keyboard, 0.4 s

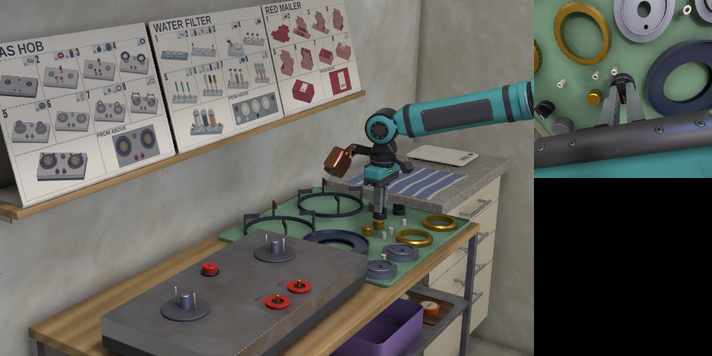R 300 732 1960, 0 100 1, -59 1 -80, 11. Camera 831, 0 31 95, 100 0 0

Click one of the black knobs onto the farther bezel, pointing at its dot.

> a51 r11 s96 x11
